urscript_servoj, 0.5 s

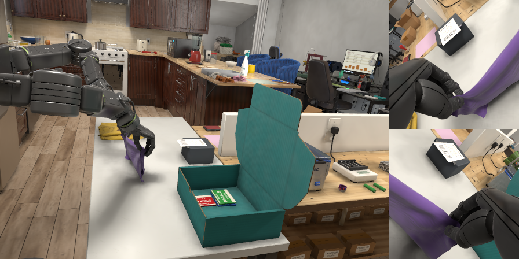R joints 97 35 -111 104 54 -53 69, 563 -79 891, 2 0 -100, 96 29 2, 0, tips 14 39 102, 18 49 106, 3 47 104, -10 43 102, -23 45 92. L joints 103 35 -117 117 50 -71 103, 515 103 892, 2 0 -100, -99 -14 -2, 0, tips 15 -38 102, 19 -49 106, 4 -46 104, -11 -42 102, -23 -44 92. Torso joints 673. Base. Camera 432 -1029 1302, 30 90 -31, 96 -28 9
servoj([1.6920, 0.6183, -1.9319, 1.8211, 0.9505, -0.9164, 1.1958]) # right
rq_move(255) # right
set_thumb([0.014, 0.039, 0.102]) # right
set_index([0.018, 0.049, 0.106]) # right
set_middle([0.003, 0.047, 0.104]) # right
set_ring([-0.010, 0.043, 0.102]) # right
set_little([-0.023, 0.045, 0.092]) # right
servoj([1.7925, 0.6026, -2.0451, 2.0378, 0.8704, -1.2363, 1.7899]) # left
rq_move(255) # left
set_thumb([0.015, -0.038, 0.102]) # left
set_index([0.019, -0.049, 0.106]) # left
set_middle([0.004, -0.046, 0.104]) # left
set_ring([-0.011, -0.042, 0.102]) # left
set_little([-0.023, -0.044, 0.092]) # left
set_torso([0.673])
set_base([0.000, 0.000, 0.0000])

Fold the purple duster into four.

servoj([1.7984, 0.5986, -1.8893, 1.7640, 1.1338, -0.9516, 1.0715]) # right
set_thumb([0.015, 0.051, 0.096]) # right
set_index([0.017, 0.037, 0.100]) # right
set_middle([0.004, 0.043, 0.103]) # right
servoj([1.9042, 0.6274, -1.9864, 2.0019, 1.0327, -1.2457, 1.6565]) # left
set_thumb([0.015, -0.051, 0.096]) # left
set_index([0.017, -0.037, 0.101]) # left
set_middle([0.003, -0.043, 0.102]) # left
set_ring([-0.011, -0.043, 0.102]) # left
